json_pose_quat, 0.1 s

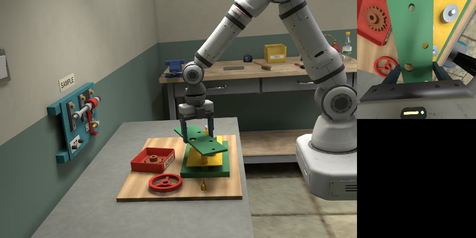R 514 11 148, -1 0 -100, -90 -44 1, 84. Base. Camera 389 1242 589, 15 -95 -29, -99 -13 -8
{"arm": {"position": [0.514, 0.011, 0.148], "rotation": [0.002, 0.849, -0.528, -0.002], "gripper": 0.084}, "base": [0.000, 0.000, 0.000]}

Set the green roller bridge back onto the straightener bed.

{"arm": {"position": [0.509, -0.034, 0.157], "rotation": [0.002, 0.795, -0.607, -0.003], "gripper": 0.074}}
